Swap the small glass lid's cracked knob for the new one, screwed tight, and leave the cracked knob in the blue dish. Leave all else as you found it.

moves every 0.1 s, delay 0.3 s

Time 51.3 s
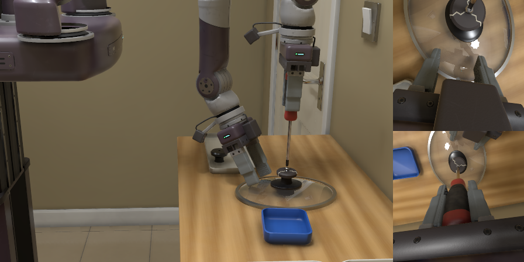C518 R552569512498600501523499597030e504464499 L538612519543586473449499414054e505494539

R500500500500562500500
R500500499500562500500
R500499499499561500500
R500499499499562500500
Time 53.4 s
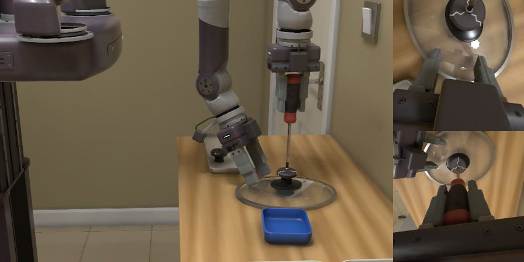C518 R552571512501600502596499530030e504464500 L538612519543586473449499414054e505494539

R500504499500440500500
R499504500500440500500
R499504500500440500500
R500504500500439500500
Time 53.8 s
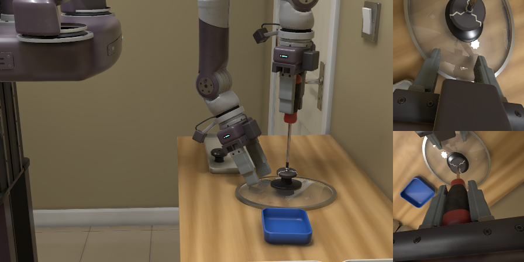C518 R552571512499600502539499592030e505464499 L538612519543586473449499414054e505494539

R500504499501440500500
R499504499501439500500
R499504499501439500500
R499504500500440500500
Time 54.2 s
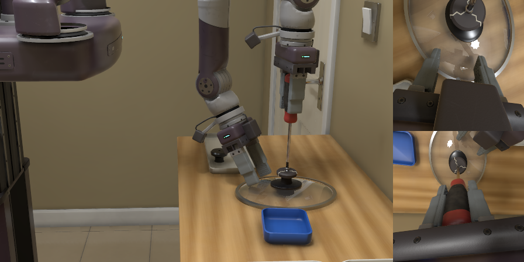C518 R552571512498600500455499589030e505465500 L538612519543586473449499414054e505494539

R500504500500440500500
R500504500500439501500
R499504500501440501500
R499504500501440500500
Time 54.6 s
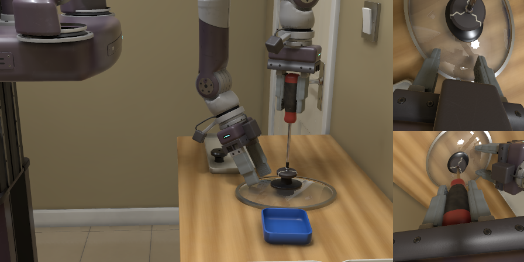C518 R552571512499600499403499523030e505465500 L538612519543586473449499414054e505494539

R499504500501439500500
R499504500500439500500
R499504500500440501500
R499504500500444501500
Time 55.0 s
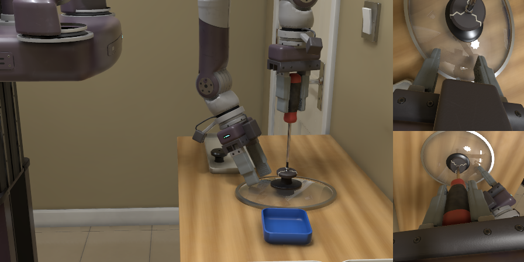C518 R552571512500600498419499441030e505465501 L538612519543586473449499414054e505494539

R499504499501463501500
hold
R499504500500497500500
R498504500
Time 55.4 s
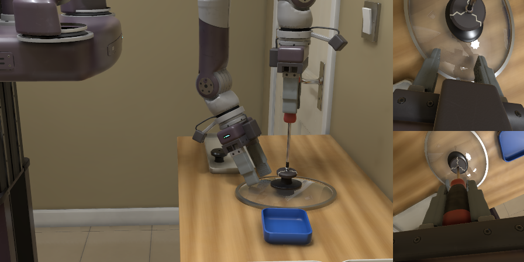C518 R552571512501600498479499402030e504464500 L538612519543586473449499414054e505494539

hold
R499503499
R499497499
R499488500
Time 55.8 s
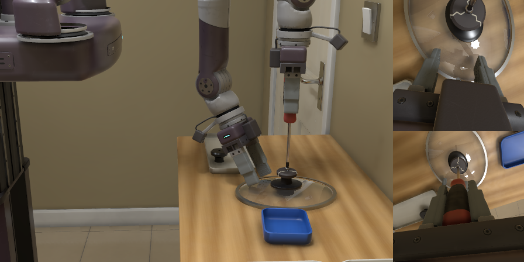C518 R552571512502600498482499402030e504464500 L538612519543586473449499414054e505494539

R499473500
R497464496500501500500 L499504500
R491466482500504500500 L499493500
R484475466500508501500 L500479500502500500505
